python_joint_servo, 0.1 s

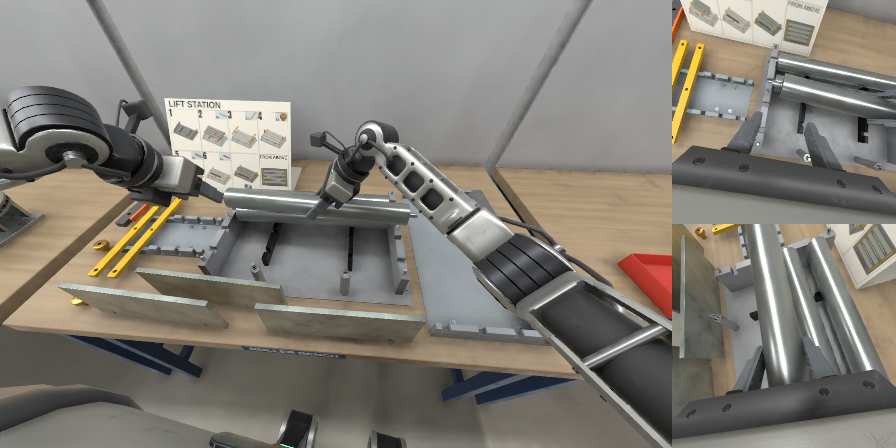R joints 62 -4 -52 62 -111 79 -42, 501 144 151, -4 59 -81, 100 6 0, 50. L joints 82 90 -76 135 -112 73 52, 400 341 231, 55 4 -84, 7 -100 0, 60. Torso joints 432. Base. Head 11 46. Camera 119 16 502, 68 14 -72, 20 -98 0
right.servo_j([1.079, -0.074, -0.916, 1.086, -1.930, 1.385, -0.731])
right.gripper.move(0.050)
left.servo_j([1.428, 1.577, -1.329, 2.356, -1.952, 1.265, 0.909])
left.gripper.move(0.060)
torso.move(0.432)
base.move(0.000, 0.000, 0.000)
head.move(0.200, 0.801)

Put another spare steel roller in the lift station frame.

right.servo_j([1.032, -0.111, -0.941, 1.040, -1.939, 1.347, -0.812])
right.gripper.move(0.040)
left.servo_j([1.428, 1.577, -1.329, 2.359, -1.954, 1.266, 0.912])
